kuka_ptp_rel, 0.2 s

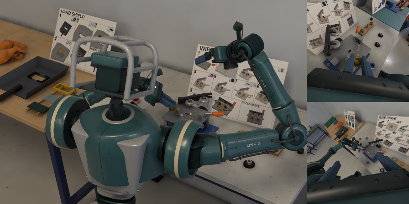R joints 90 62 -25 115 -63 92 28, 347 -203 485, 43 69 -58, 71 -66 -25, 110. L joints 55 36 -53 106 -101 62 -18, 494 19 161, 24 -73 -63, -95 -30 -1, 21. Torso joints 379. Base. Camera -995 -629 1268, 74 37 -56, 41 -91 -6

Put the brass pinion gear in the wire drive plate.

R: PTP_REL {A1 0.13, A2 -0.09, A3 -0.05, A4 0.06, A5 -0.03, A6 0.02, A7 0.14}
L: PTP_REL {A1 -0.19, A2 -2.95, A3 -2.06, A4 0.44, A5 -7.99, A6 -1.69, A7 7.90}
L: GRIP(0.0)
